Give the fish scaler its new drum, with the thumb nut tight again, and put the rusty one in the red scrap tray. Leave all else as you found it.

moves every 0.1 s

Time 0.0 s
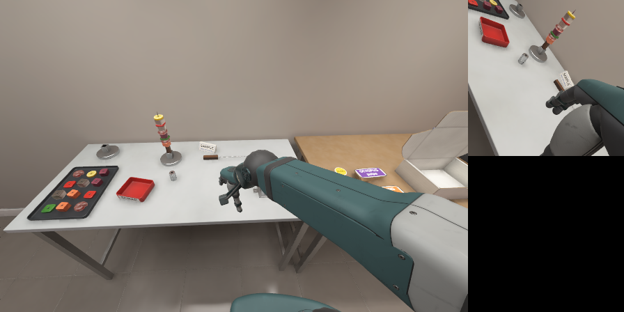C540 R498612340499600499453500588096t515488623i521606624m504606625e555534242

hold
B505500500
B516500500
B527500500
B528500500
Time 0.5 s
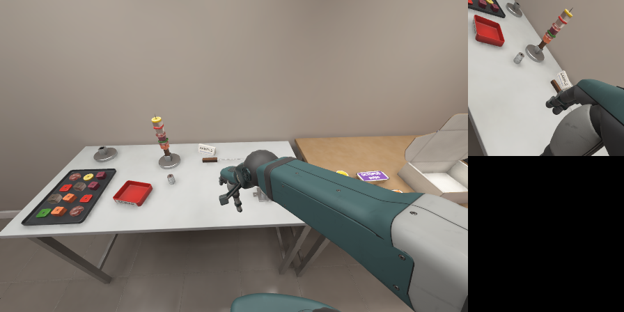C540 R498612339499600499453500588096t515488623i521606624m504606625e555534240

B517500500
hold
hold
hold
hold
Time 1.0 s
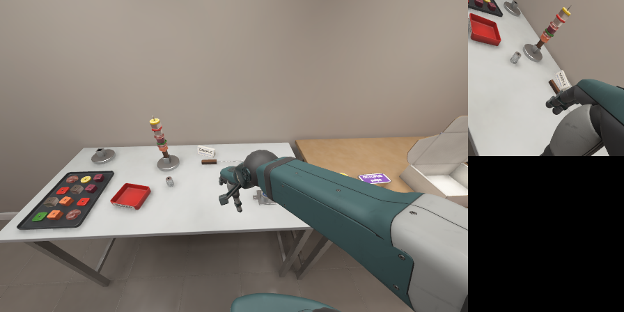C540 R498612339499600499453500588096t515488623i521606624m504606625e555534242

hold
hold
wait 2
Ri499500500m500496500
Ri497500500m500476497
Ri496500500m501449480
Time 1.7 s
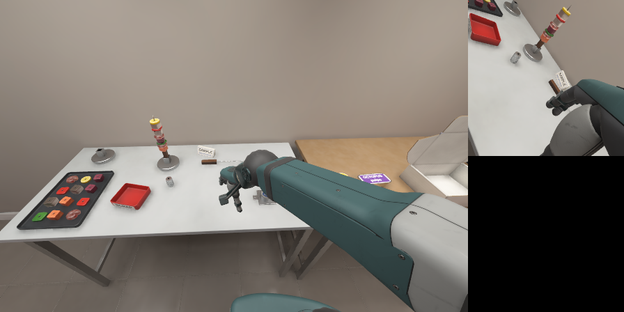C540 R498612340499600499453500588096t515488623i520606624m504598625e555534242

Ri495500500m502445456
Rm502466457
Rm501488473
hold
Rm500499495
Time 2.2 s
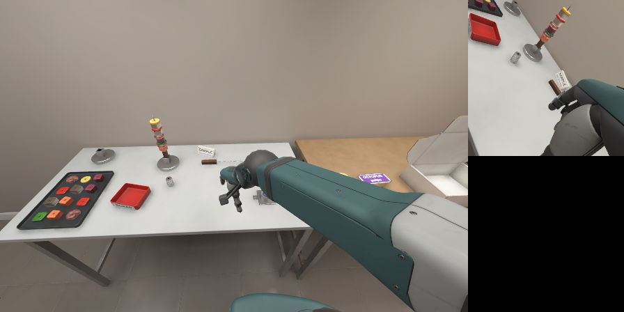C540 R498612340499600499453500588072t515488623i515605624m506544578e555534242

hold
hold
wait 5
R501500501t500501501i500498501
R505501504501502501500t500512502i500483502
R510503509503504501500t500512501
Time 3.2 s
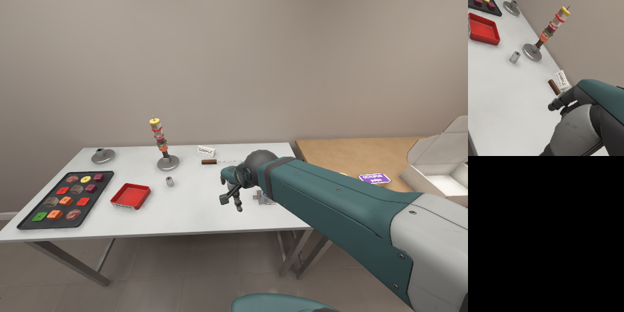C540 R498612340499600500454500589067t515490624i515600625m506544575e555534242

R517505515505506502500t500513501i500487500
R523507519506508502500t500508500i500498499
R531507522508510503500i500497500
R538506524510512503500t500503498
R543505524510513502500t500497500i500495500m500500499
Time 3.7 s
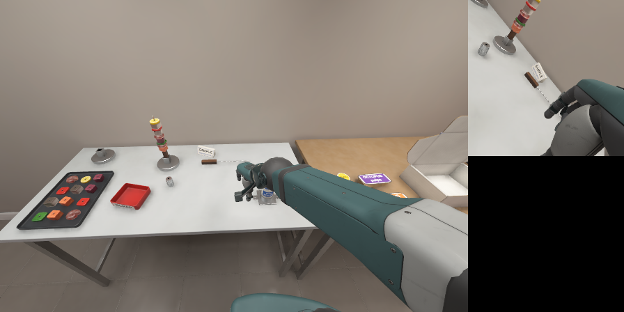C540 R511615351495599512469487594046t515504625i515586626m506544575e553534241

R546504523510513502500t500503501i500492500m500500497
R547501520510513501500t500502500i500499500m500500499
R548499517510513501500t500507500i500498500m500500499
R544498512508512500500t500500499i500504500m500500501
R537497509506510500500
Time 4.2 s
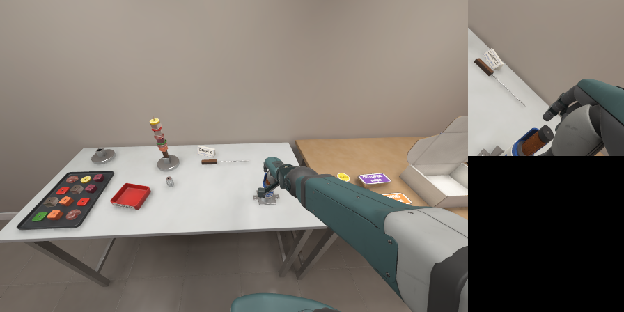C540 R533616361497596529491470595040t515508625i515582626m506544573e549534240

R528497506505507500500t500500499
R520498504503505499500
R511499502t500502500
hold
hold
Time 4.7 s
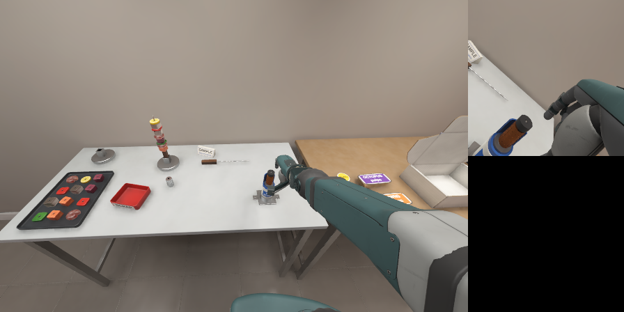C540 R541615363500594534498466594041t515508624i515585626m506544574e548534240

hold
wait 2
R502502500500501500500
R505505501
R508511503500502500500
R510516506500503500500
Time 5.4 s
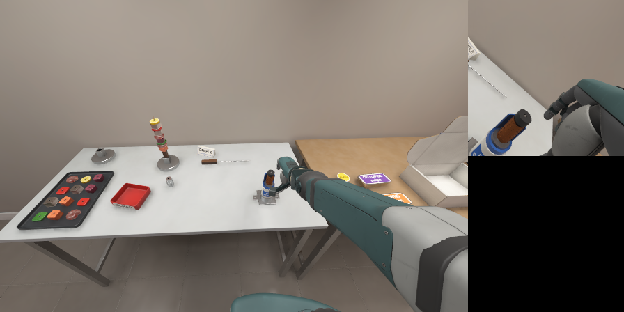C540 R544618364500594534500466594041t515508624i515585626m506544574e547534242

R509521510
R506523514500502500500
R500521516500500500500
R494517515501498500500
R489509509501497500500
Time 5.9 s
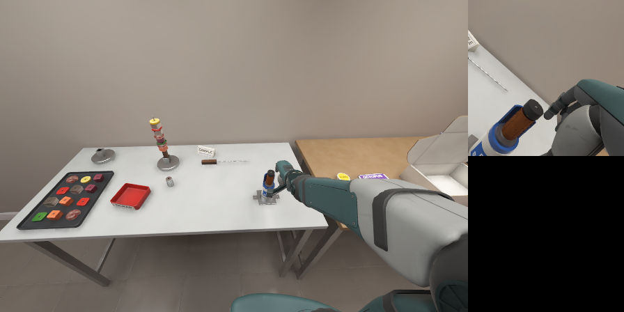C540 R544628371500594534500466594041t515508624i515585626m506544574e547533256

R486504503500496500500
R486500499500496500500
R487500497500497500500
R487500495500497500500
R488499491500497500500i502495500
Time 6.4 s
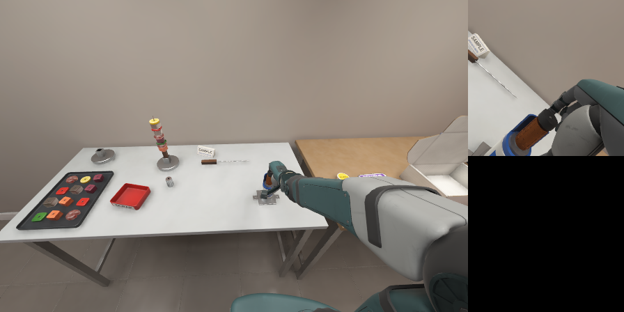C540 R538629370498594534495466594045t515508624i514592625m506544574e547533258

R491499487i502492500
R495499482i501489501
R503498475i500486501
R508498478500502500500i499485501
R508499488i495487500
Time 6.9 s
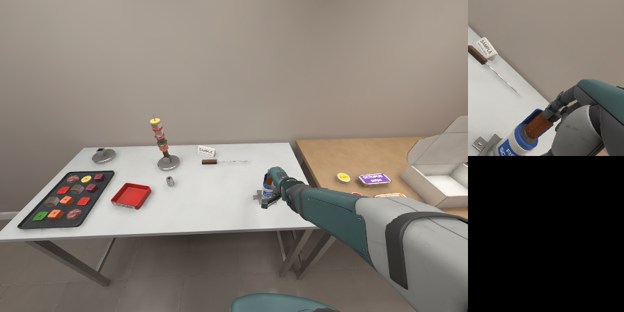C540 R537628362498594534494466594040t515508624i517582626m506544574e548533250

R505500498i497496499
Ri498503500
Ri500506500
Ri500505500
hold
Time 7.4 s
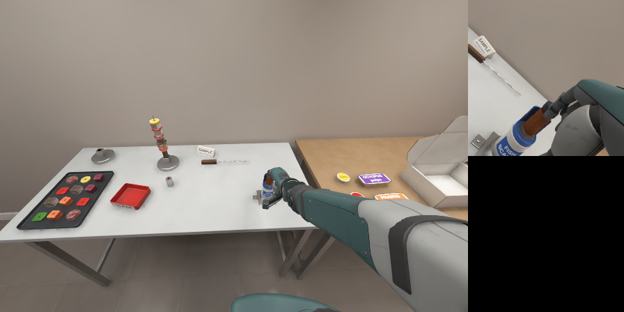C540 R538628362498594534495466594041t515508624i515585625m506544574e548533249

R500499500
Re500505495
Re500511491
Re501517487
Re501517487
Re501517487
Re501517487
Re501517487
Re501517487
Re501517487
Re501517487
Re501517487
Re501517487
Re501517487
Re501517487
Re501517487
Re501517487
Re501517487
Re501517487
Re501517487
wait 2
R502500500
R510501502500503500500
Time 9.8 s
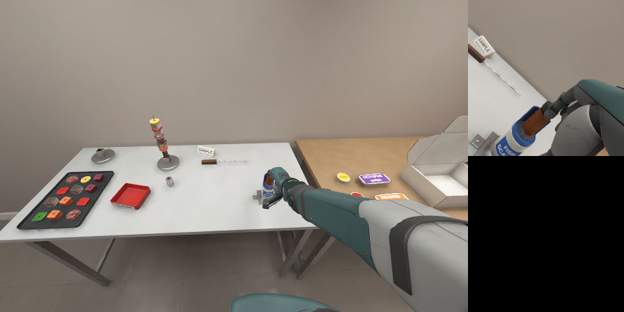C540 R539628362499594534495466594041t515508624i515586625m506544574e548533248

R517502504500505500500
R516501510500504500500
R509500515
R499500518
R492500518500498500500
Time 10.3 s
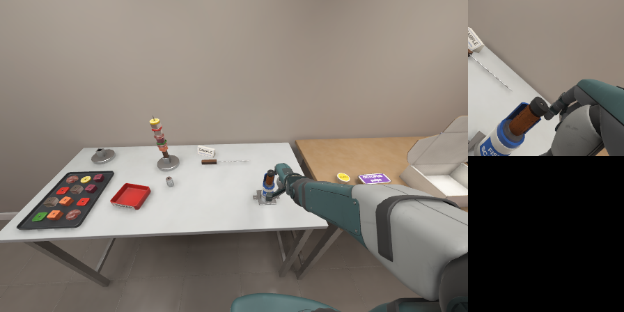C540 R543628368500594533500467594041t515508624i514584625m506544574e547533255

R487500513500497500500
R486500506500496500500
R489500501
Ri503497501
Ri503495501
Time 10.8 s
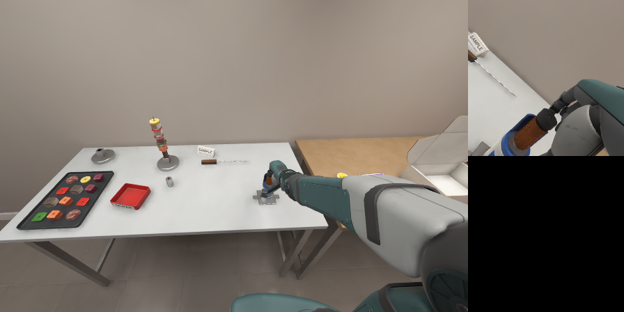C540 R539628371498594533497467594043t515508624i515590625m506544574e547533258

Ri503494501
Ri502493501
Ri501492500
R499499498e500503496
Ri501491500e500508492
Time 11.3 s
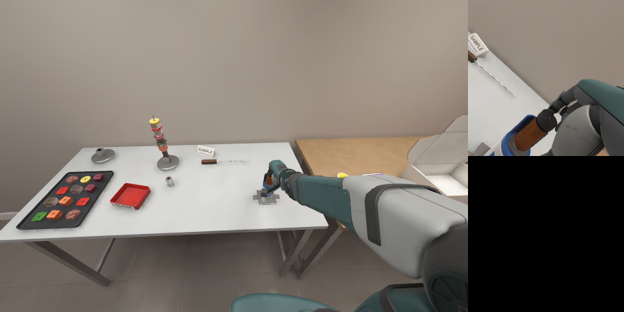C540 R539628371498594533496467594043t515508624i516588625m506544574e547532258

Ri500491500e500513488
Re501515486
Ri500491500e501516486
Ri501490500e501516486
Ri501490500e501516486
Ri501489500e501516486
Re501516486
Ri500489500e501516486
Ri500488500e501516486
Re501516486
Re501516486
Ri501488500e501516486
Re501516486
Ri501487500e501516485
Re501516486
Re501516486
Re501516486
Ri501487500e501516486
R500499499
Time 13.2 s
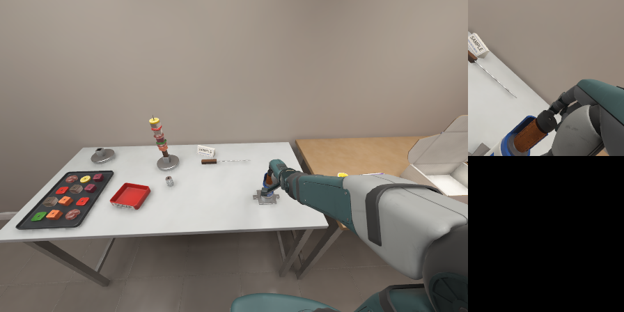C540 R539627371498594533496467594042t515508624i515586625m506544574e547533258

hold
Ri501487500
R496500493501499500500i501489500
R492501487501498500500
R491501482501497500500
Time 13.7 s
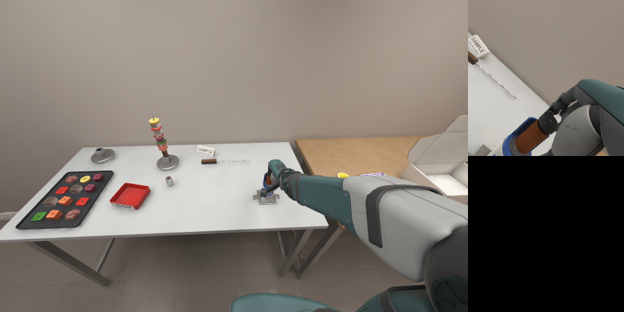C540 R537627370498594534495466594042t515508624i515588626m506544574e547533257

R495500479i501485499
R504498474497500500500
R514498471494503500500i499485499
R520499488497505500500i498492499
R522501514503506500500i498507500
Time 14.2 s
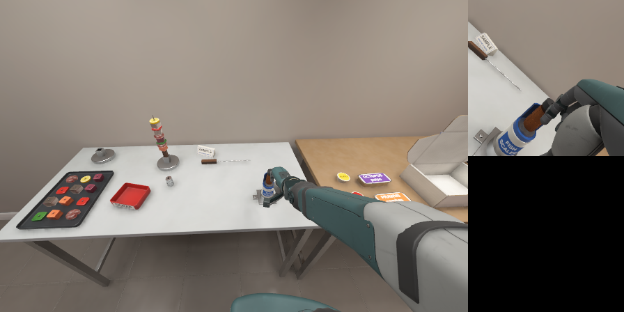C540 R540627361499595530496470595035t515508624i517573625m506544574e547533247

R513503527504504500500i498512500
R500501524503500500500
R490499514501497500500i500507500
R485499507501496500500i501507500
R483498500501496500500i502504500
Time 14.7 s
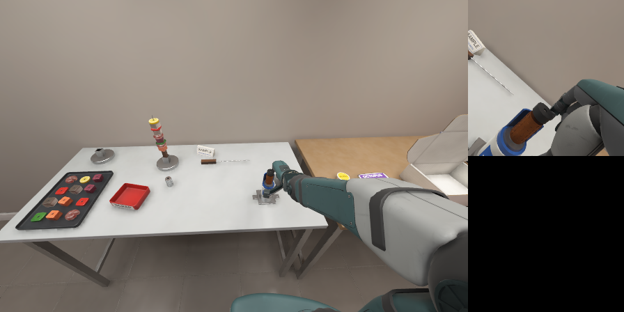C540 R540628370499594534498466594042t515508624i512588625m506544574e547533257

R484498493501496500500i503500501
R488499488500497499500i504495501
R493499483500498499500i504491501
R501497475498500500500i502487501
R511497470495502500500i500485501
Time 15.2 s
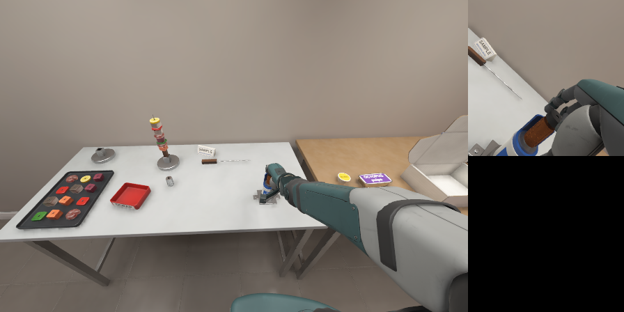C540 R536627364498594533494467594045t515508624i520594625m506544574e548533251

R520498488498505500500i496485500
R524501514503506500500i496492500
R513503526504504500500i497502500
R499501523502500500500i499505500
R490499514501497500500i500507500
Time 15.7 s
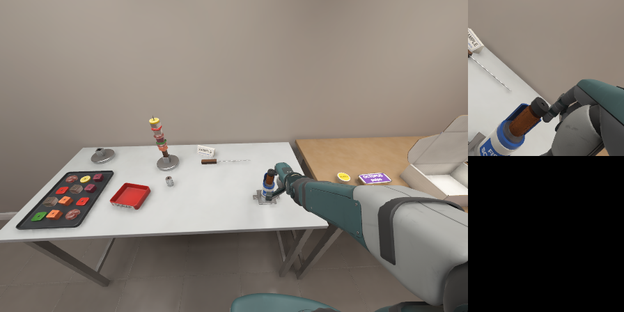C540 R542627368499594534500466594038t515508624i514579625m506544574e547533255

R485499508501496500500i501508500
R483499501501496499500i502505500
R484498493500496499500i503500500
R488499487500496500500i503496501
R493499483i503492501
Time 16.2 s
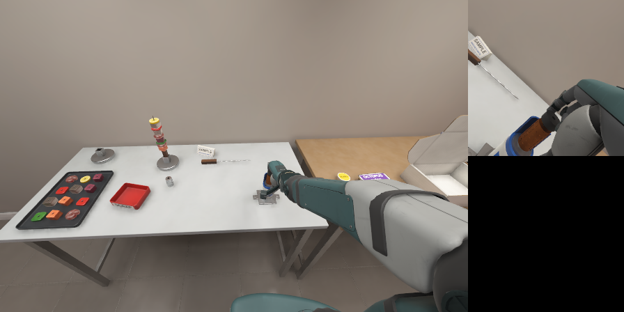C540 R537627369498594534494466594047t515508624i515596624m506544574e547533255

R501498476498500500500i501488501
R510497470495502500500i500485501
R520498486498505500500i496485500
R526501512503507500500i497488500
R514503527504504500500i498500500
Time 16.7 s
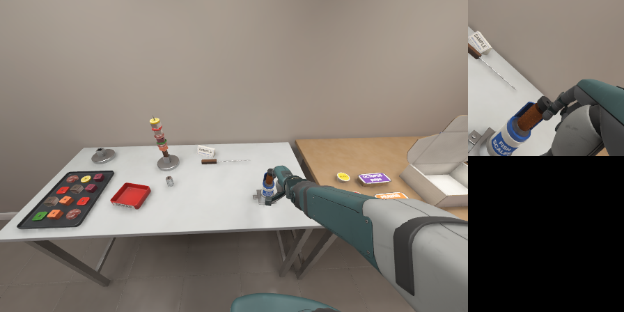C540 R542627364499595533499467594039t515508624i517581625m506544574e547533250

R498501524502500500500i498504500
R489499514501497500500i499508500
R485499508500496499500i500509500
R486499503i502506500
R491499499
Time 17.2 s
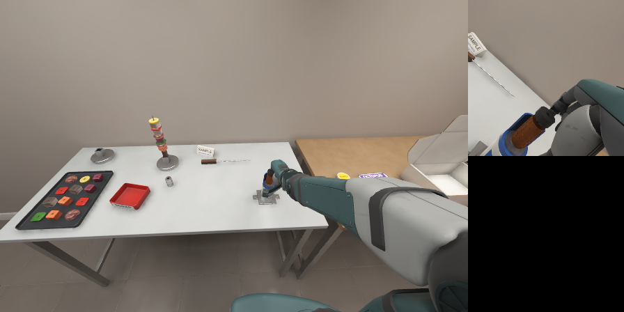C540 R540627371499594534497466594044t515509624i513590625m506544574e547533257

R496499498i503497501
Ri503495501
Ri503494501
R495500496500498500500i502493501
R491500492i502492501
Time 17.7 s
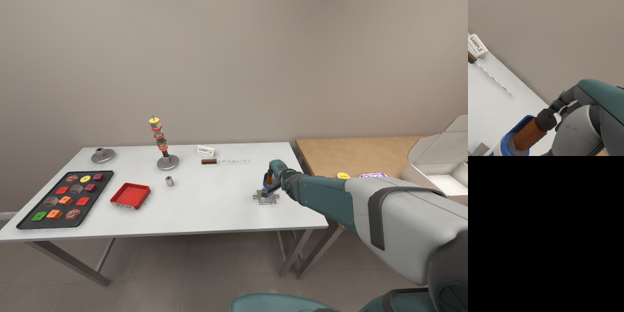C540 R538627370498594534496466594044t515508624i516591625m506544574e547533257

R490500487500497500500i501490500
R493500482i501488500
R502498475498500500500i500486500
R511497470495502500500i499485500
R520498488497505500500i496487500
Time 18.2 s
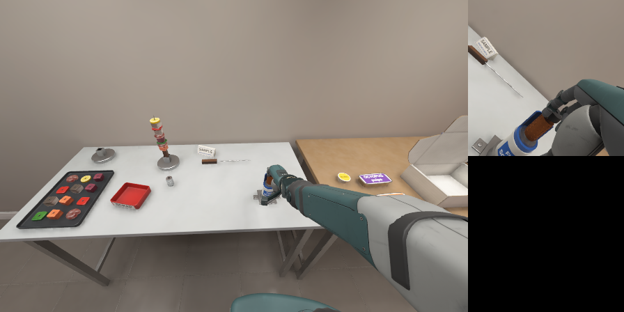C540 R538627361498595531495469595040t515508624i519582625m506544574e548533247

R523501514503506500500i497498500
R512503527504504500500i497505500
R499501523502500500500i498507500
R490499514501497500500i500508500
R485500508500496499500i501509500
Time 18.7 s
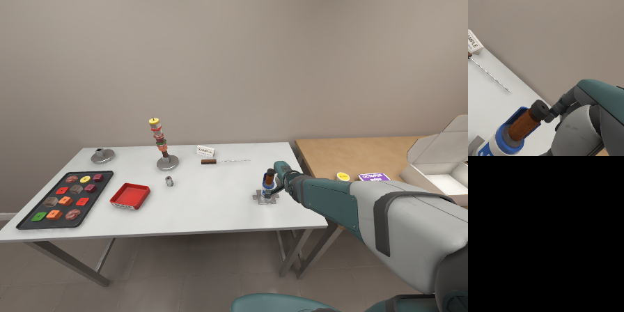C540 R541627370499594534499466594040t515508624i513583625m506544574e547533256

R483499500500496499500i502505500
R484499493501496500500i503500500
R488499487501497500500
R493499483i503491501
R501498476497500499500i501489501
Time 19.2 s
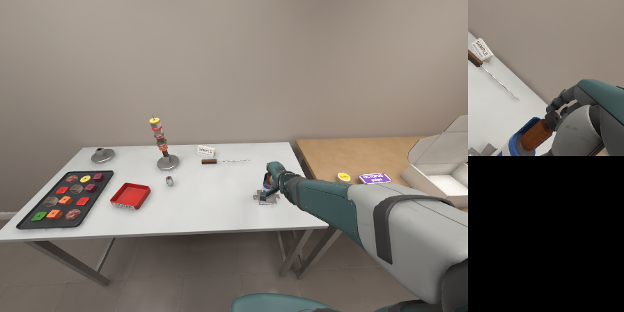C540 R536627367498594535494465594047t515508624i518596624m506544574e548533253

R511498471494502499500i500486501
R520499488497505500500i497488501
R523501514503506500500i498497500
R512503527504504500500i498502500
R499501523502500500500
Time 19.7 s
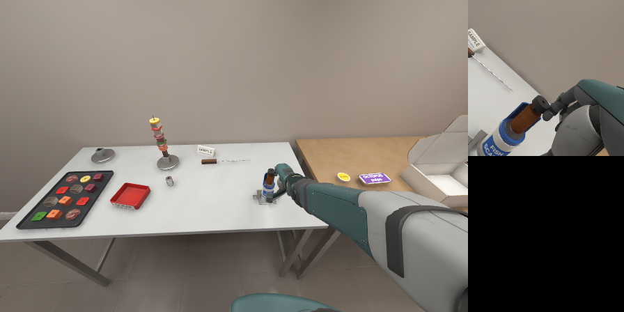C540 R543627366500594534500466594039t515508624i516582625m506544574e547533252

R489499513501497500500i499504500
R485500506500496500500i501503500
R485500499500496500500
R487500493500496500500i502496500
R490500488i501494500
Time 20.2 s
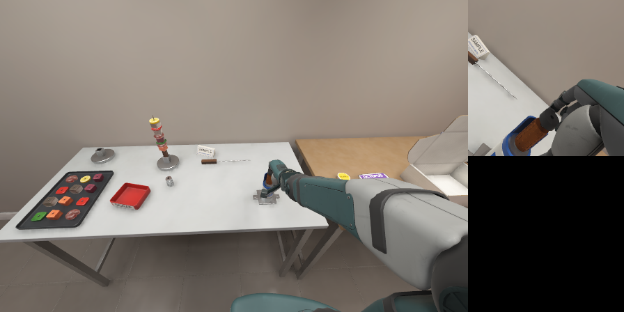C540 R537627370498594534495466594045t515508624i515593625m506544574e547533256

R492499484500498500500i501491501
R491497486496497500500i499488501
R489495491490497499500i499487501
R490493509485497499500i498494500
R492493526483499498500i499501500
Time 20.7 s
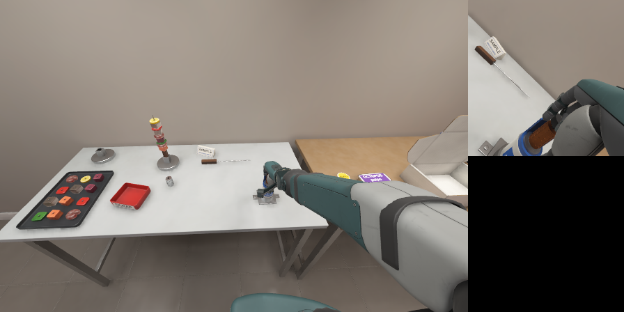C540 R533625367498598522490478597039t515508624i516581626m506544574e547533254

R506494532483502499500i499504500
R520494527484506499500
R520495516490505499500
R510498506
hold
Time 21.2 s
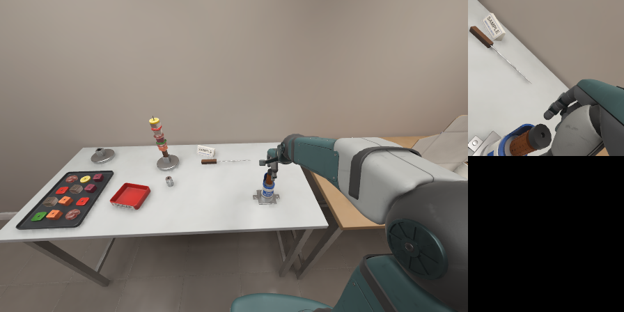C540 R538623377500600500495500600041t515509624i515585626m506544574e547533268

R501499499500500500500
R501500500
hold
Rt500504500i500498500
Rt500505500i500497500
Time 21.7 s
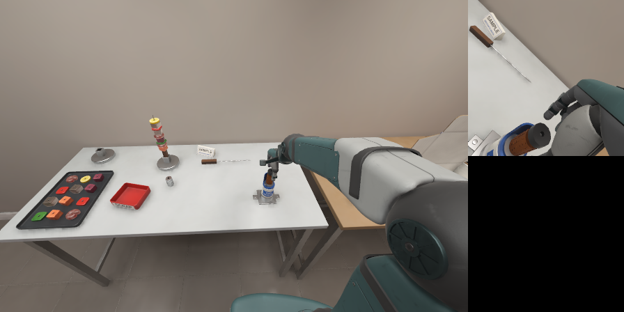C540 R538623377500600500495500600039t515510624i515584626m506544574e547533268

Rt500505500i500496500
Rt500504500i500496500
Rt500504500i500496500
Ri500495500
Rt500503500i500495500
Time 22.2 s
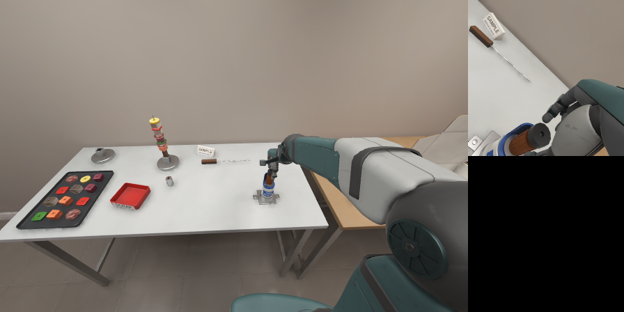C540 R538623377500600500495500600030t515516624i515578626m506544574e547533268

Rt500504500i500494500
Rt500504500i500494500
Rt500504500i500494500
Rt500504500i500493500
Rt500504500i500493500
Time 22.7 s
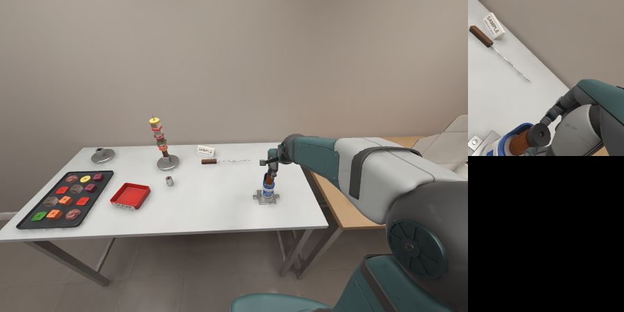C540 R538623377500600500495500600020t515522624i515569626m506544574e547533268

Rt500504500i500493499
Rt500504500i500498499
Rt500504500
Rt500504500
Rt500505500i500499500
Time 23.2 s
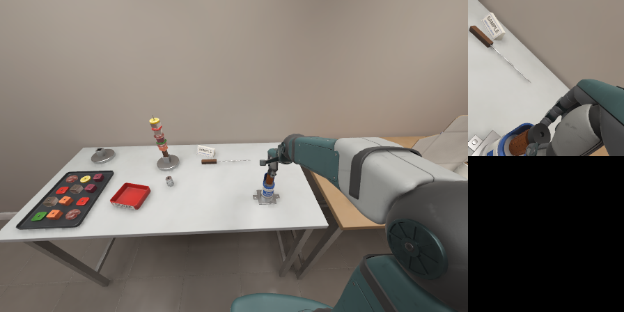C540 R538623377500600500495500600014t515527624i515567625m506544574e547533268

Rt500502500i499500500
Rt500503499i500496499
Rt500506498i501491498m500500497
Rt501509497i502488497
Rt500509498m500500497
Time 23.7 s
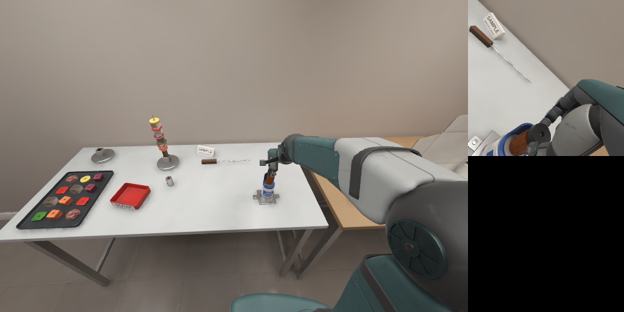C540 R538623377500600500495500600012t516528624i515566625m506544571e547533268

Rt500510498m500500497
Rm500500497
Rm500500497
Rm500500497
R500495500
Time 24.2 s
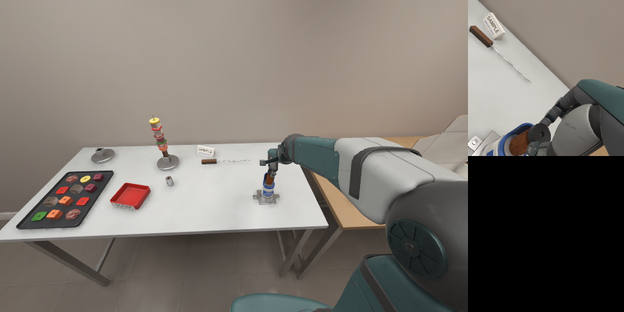C540 R538623376500600500495500600012t515528624i516566625m506544567e547533268

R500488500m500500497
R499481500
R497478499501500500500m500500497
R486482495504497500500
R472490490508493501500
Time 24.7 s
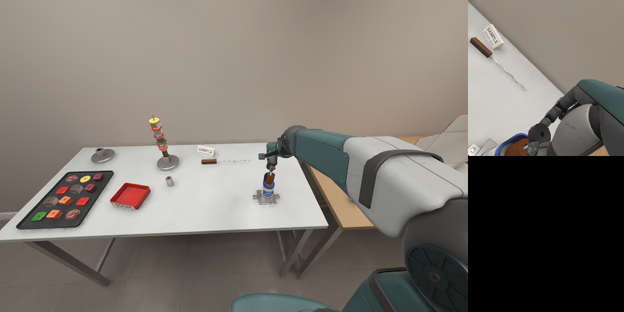C540 R534614375500600504492496600012t515528624i515566625m506544563e547533263

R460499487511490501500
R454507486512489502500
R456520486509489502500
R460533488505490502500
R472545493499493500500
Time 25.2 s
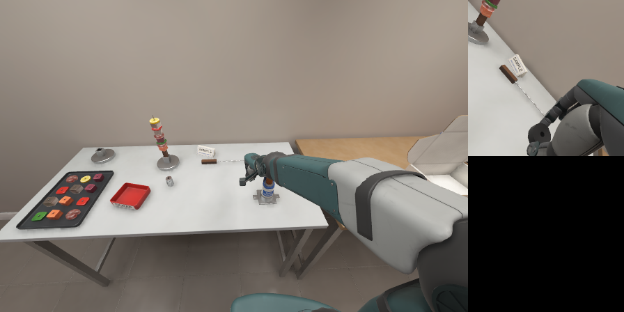C540 R514624370496598518475481595012t515528624i515566625m506544563e547533259

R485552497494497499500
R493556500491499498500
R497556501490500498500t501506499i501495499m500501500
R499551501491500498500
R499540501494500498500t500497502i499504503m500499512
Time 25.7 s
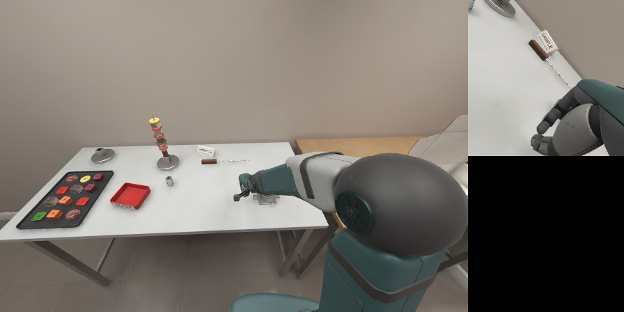C540 R511651369499600503473497596000t516539622i517556623m506545563e541536280

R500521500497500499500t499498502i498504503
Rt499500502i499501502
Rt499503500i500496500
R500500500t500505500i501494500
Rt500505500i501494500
